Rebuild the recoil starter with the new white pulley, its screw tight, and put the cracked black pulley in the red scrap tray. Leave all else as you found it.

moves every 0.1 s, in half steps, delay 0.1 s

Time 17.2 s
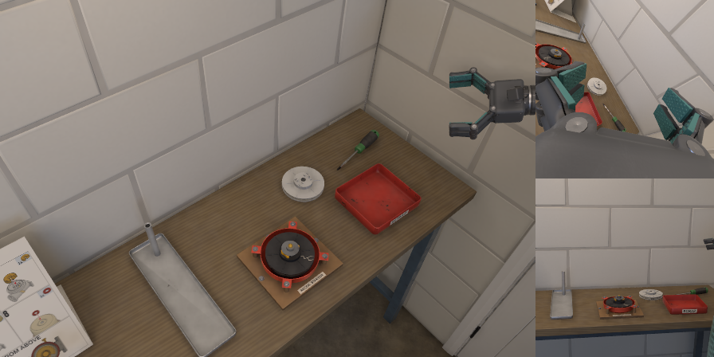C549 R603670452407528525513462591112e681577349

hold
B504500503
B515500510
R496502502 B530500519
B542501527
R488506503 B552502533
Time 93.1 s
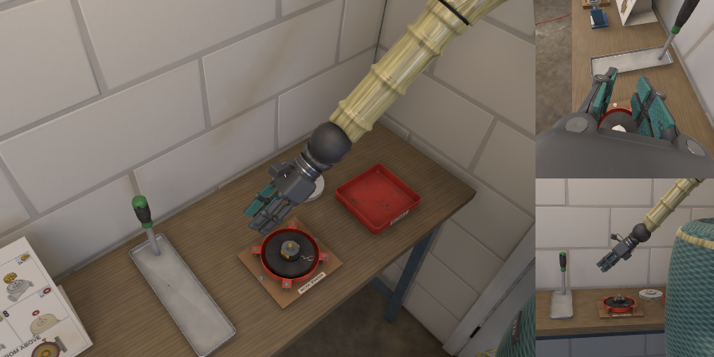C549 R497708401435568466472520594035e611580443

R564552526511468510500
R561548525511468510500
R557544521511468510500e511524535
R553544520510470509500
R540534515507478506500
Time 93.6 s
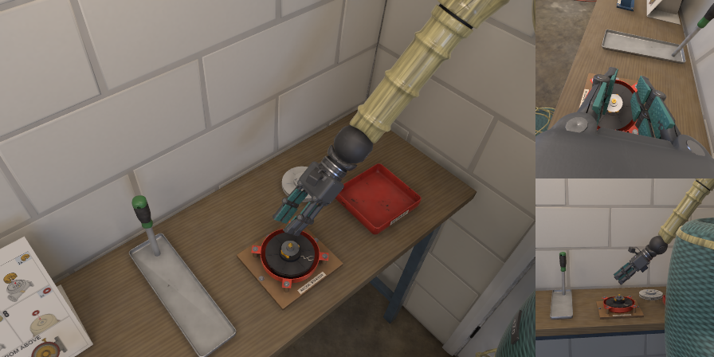C549 R514721409439565455444505583035e616586453

R525520511505486502500
R513508505
hold
R499500498500500500500
hold
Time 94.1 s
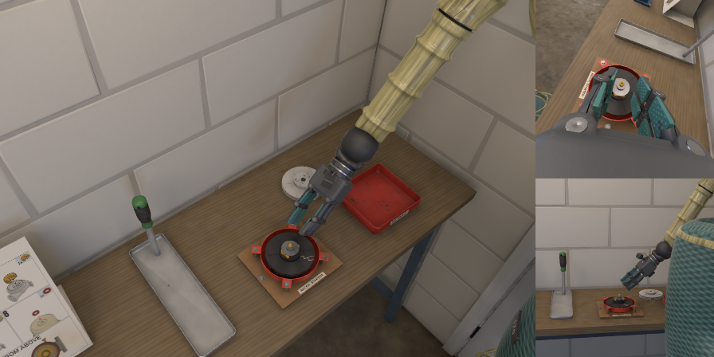C549 R521726411443565450435500576035e616588455

R497502499
R492508491
R484518483
R474530476
R471536474
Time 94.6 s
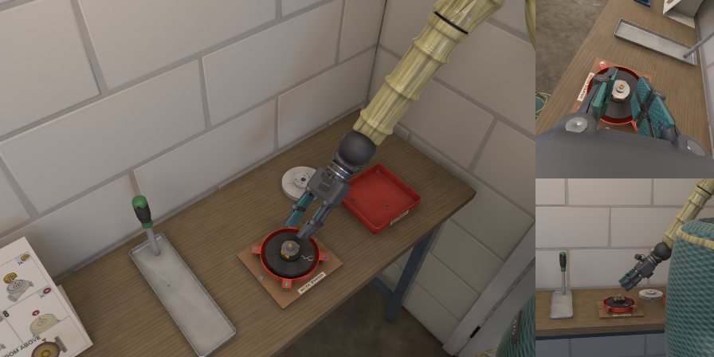C549 R519728409443565450435500576035e614590457

R474532476
R482522484
R492514491
R498508496
hold
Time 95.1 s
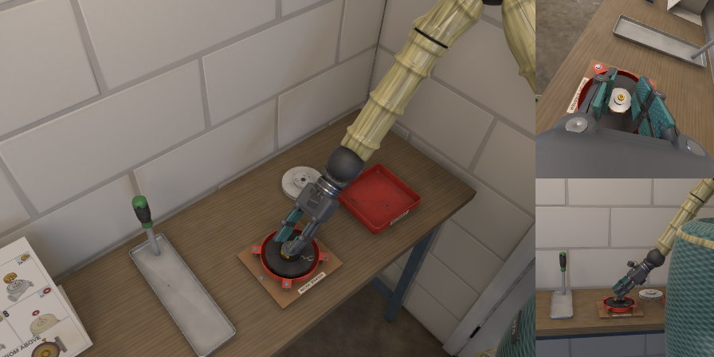C549 R513736404443565450435500576035e607599460

hold
R499498498500500500466
hold
R500500500
hold
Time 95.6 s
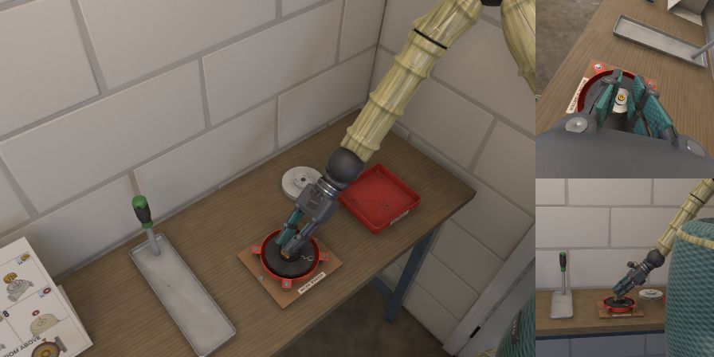C549 R513736404443565450435500576019e607599460

hold
hold
R499486498e502482486
R497470497
R481464487
R462470473
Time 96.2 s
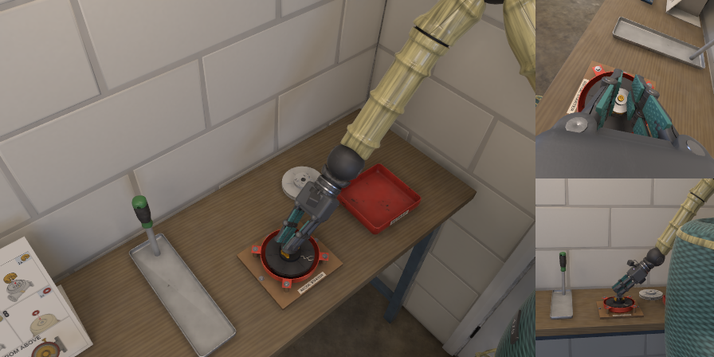C549 R512733404443565450435500576019e608596458

R436490458
R418512449e432524469
R411526443500502500500e421538469
R411528441e420542467
R411528441e422544462
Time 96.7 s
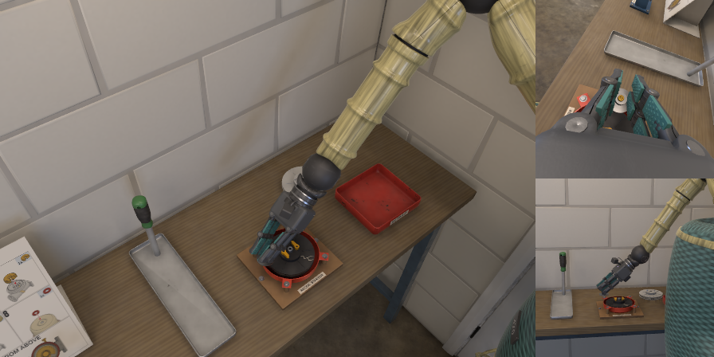C549 R495733393443566451435501576019e593598448

R409530442499502503500e422546458
R409530442
R410530444501502502500
R412528445
R419526450500504500500
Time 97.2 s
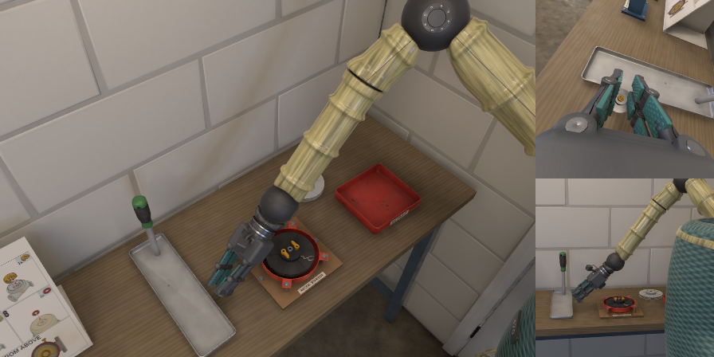C549 R471741378442565451435500576019e573610437

R439520461
R461512476e472520471
R480504489
hold
hold
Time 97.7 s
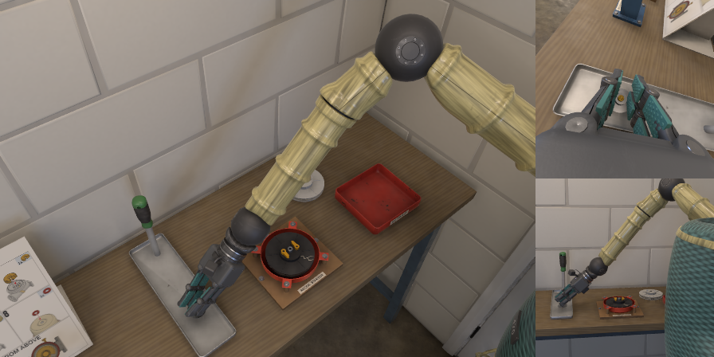C549 R457746368442566452436500577019e563617427

hold
hold
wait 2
R501500502
hold
hold
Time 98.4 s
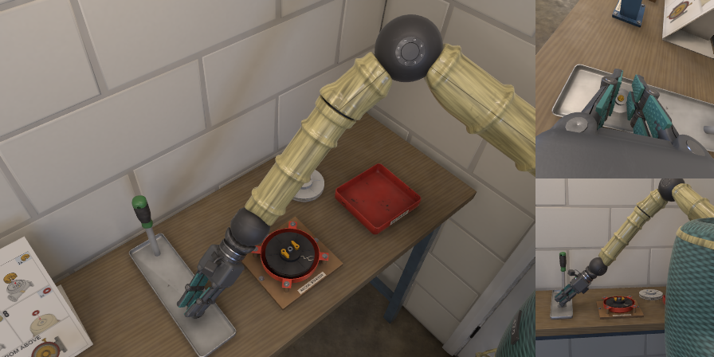C549 R457746369442565452437500577019e563617427

hold
R501508497
R502516499
R500516500
R500510500
hold
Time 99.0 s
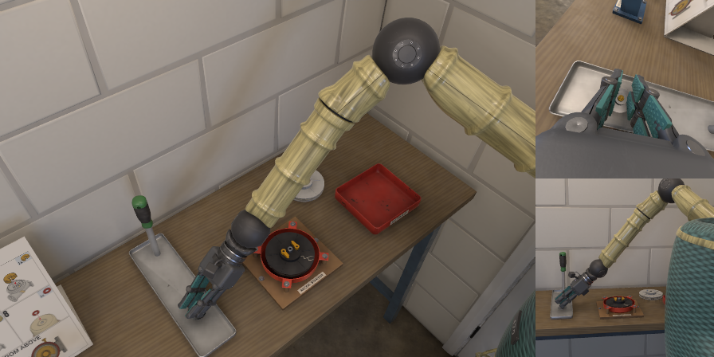C549 R457748369442565452437500577019e562620428

hold
R500500500
hold
hold
hold
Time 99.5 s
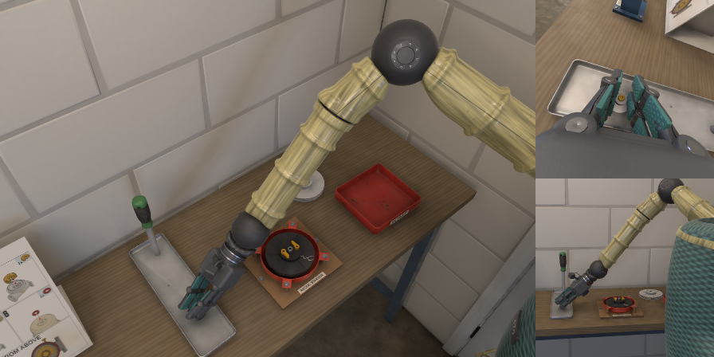C549 R457749369442565452437500577019e562620428

hold
R500502500
hold
hold
R499500498500500500515
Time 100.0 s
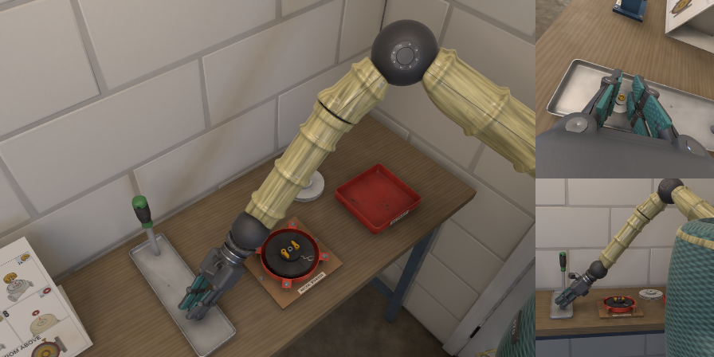C549 R457749369442565452437500577019e562620428

hold
hold
hold
R502500499
hold
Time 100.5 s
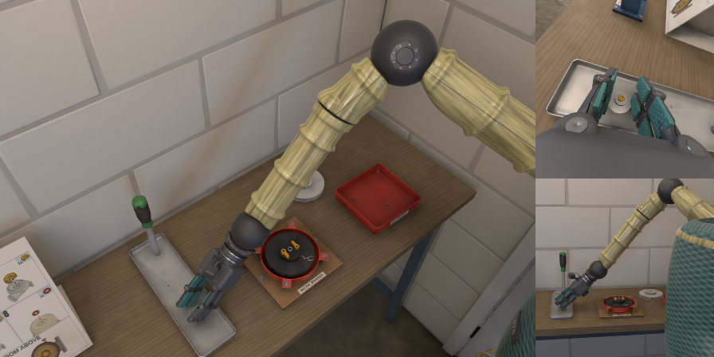C549 R457749369442565452437500577034e561620428

hold
hold
R508488508
R519476518
R530462528499506498500
R537454534499514494500e540450517
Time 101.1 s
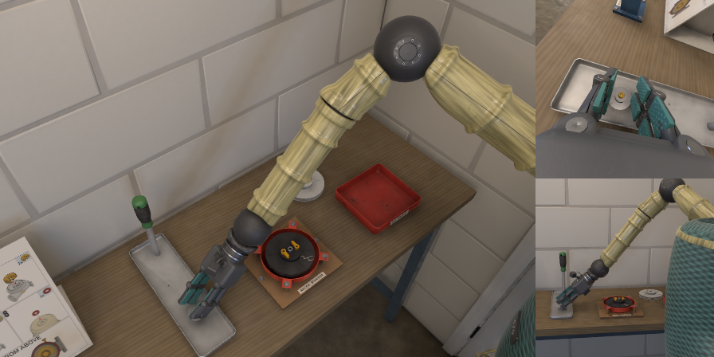C549 R458747370442565452437500577034e564618430

R532452538497522488500e541440504
R530454537497526484500e537436490
R533458540497530484500e535430476
R538458542497534484534
R547460547499534483500
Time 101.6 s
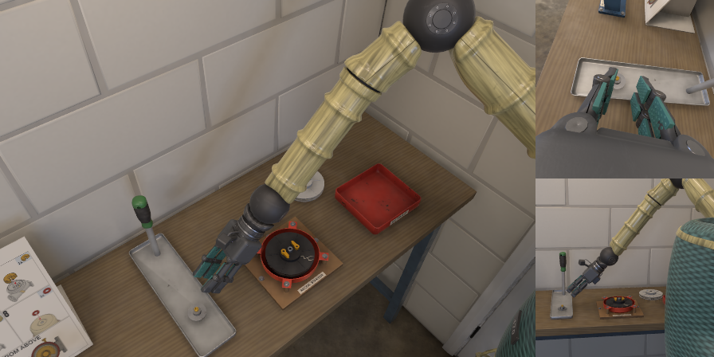C549 R467735381440570462454508589034e574602429

R556462548500532485500
R570468550501530488500
R582476551505526491500
R591486547505518496500
R598500544507512501500
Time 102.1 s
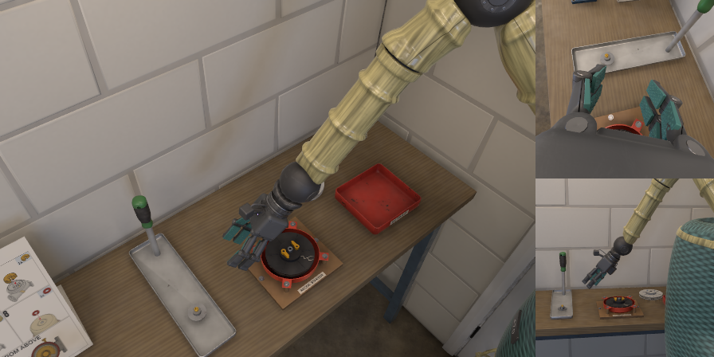C549 R484725394440577480482512598068e585581412

R599512542508504508500
R598518533508498509500e495486430
R595526526509492511500e486502454
R588528522508490514500e478512470
R568524516506492513500
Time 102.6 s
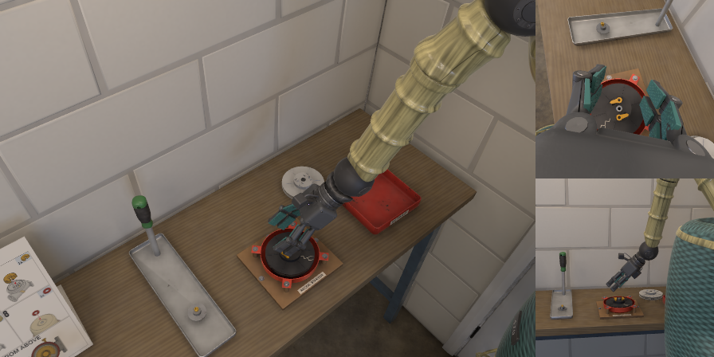C549 R511728404434574486484505599068e586573393

R543516509504494509500
R519510503
hold
hold
hold
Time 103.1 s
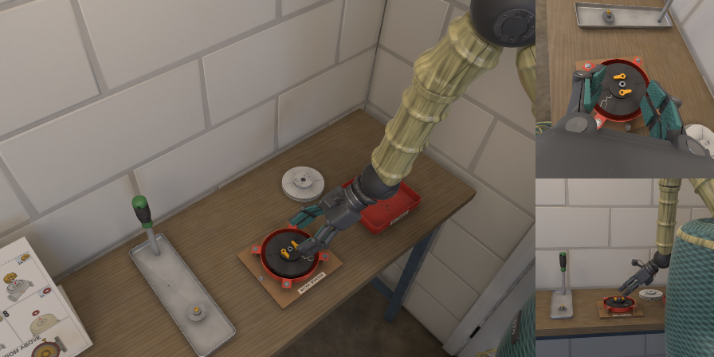C549 R521732407430569485480500598068e582576392

R494506496
R485516496
R475526493
R467532490
R468530492
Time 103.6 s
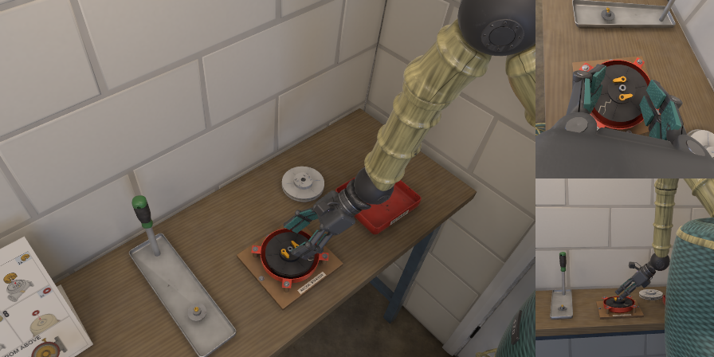C549 R517736405430570485479501598068e579579391

R475526493
R485516496
R492508497
R497502499
hold
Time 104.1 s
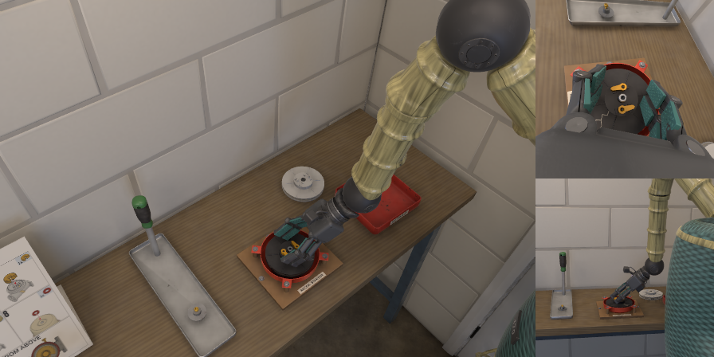C549 R512741404430569485479500598068e573585390

R500500500500498500460
R500500500500498500460
R500500500500500500460
R499500498500500500460
R499500498500500500490
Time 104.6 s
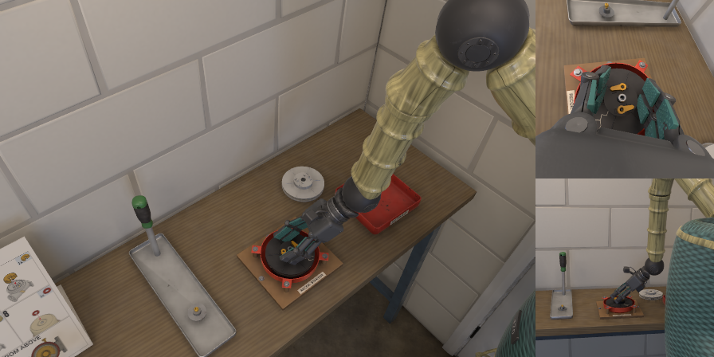C549 R512741404430569484479500598055e573585391

R500500500500500500490
R500500500500500500490
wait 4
R499484498
R500466500
R506444504
R513432510501498502500
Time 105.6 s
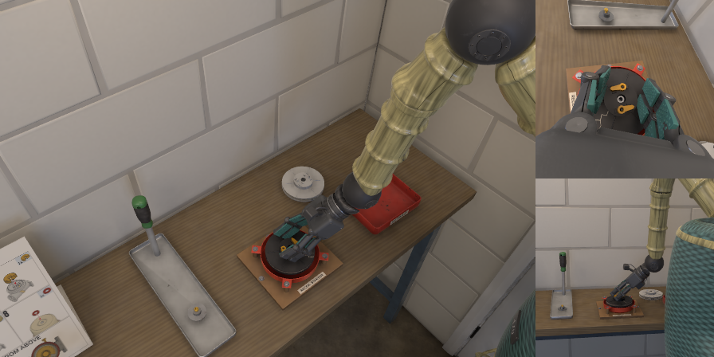C549 R512737405430570485479500598055e576582390

R534442527500496500500
R552460543500492500500
R566482556500490500500
R572494564500490500500
R578502564500490500500e545496578
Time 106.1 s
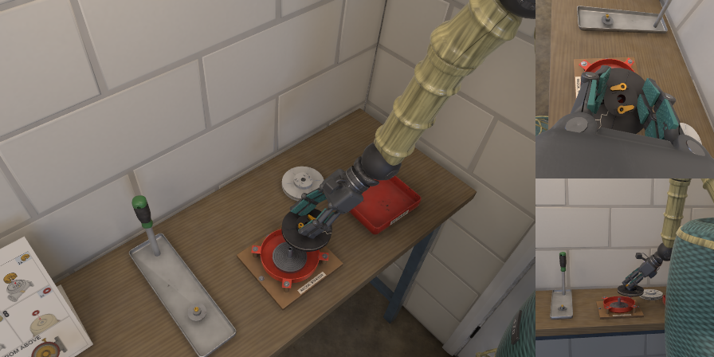C549 R525726415431569481473500596055e592571402

R580504563500492500500e545498572
R580504563500494500500e546500569
R580506563499496498500e547500567
R580508563e546502560
R581508560502498499500e544504555
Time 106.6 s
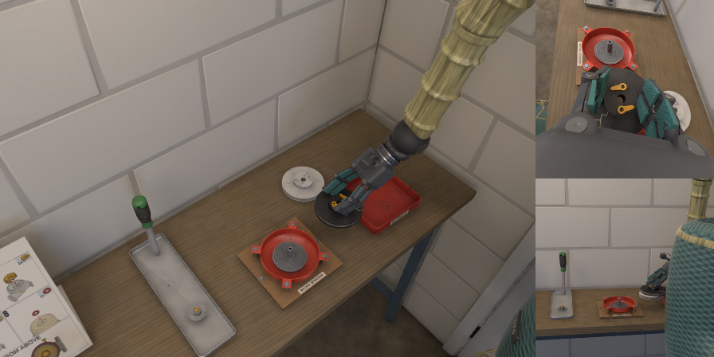C549 R546727432432569476467501594055e604571422

R583510560e543506553
R583510560500502500500e541508549
R580512557500504500500
R573512551500504500500
R556510537501504497500
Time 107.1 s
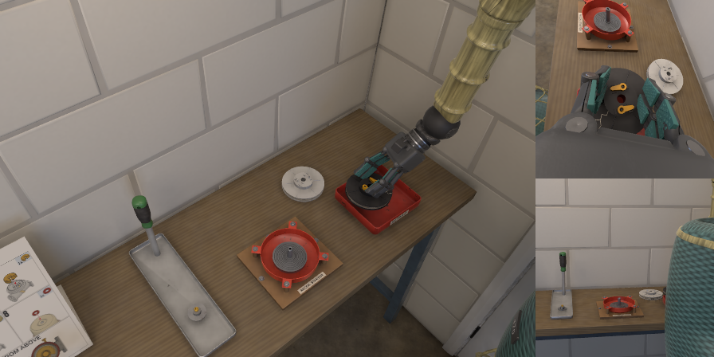C549 R569730448431569477468500595055e617572437

R535506524501504497500
R516502511
hold
R500500500
hold
hold
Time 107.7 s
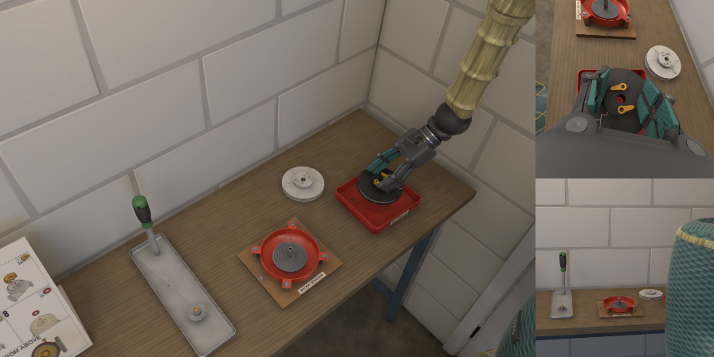C549 R575732453432570478470500595055e621574442

hold
R501510502
R500526504e486524524
R500544504e478540538
R500556504e474550546
R501554502e478550545
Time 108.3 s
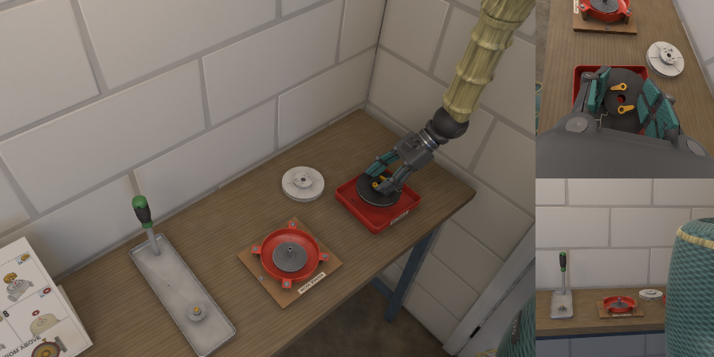C549 R575737453432570478470500595055e619578446

R502546499e481544537
R502528499e490528522
R501512497e495514509
R501502497e496504502
Re498502501
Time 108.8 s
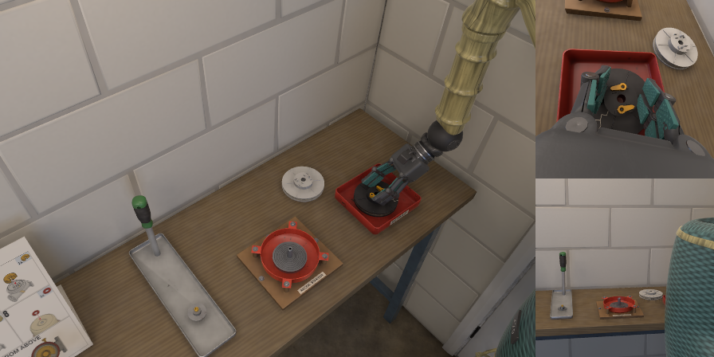C549 R575747454431570478470500595055e615587454

hold
hold
R500500500500500500513
hold
hold
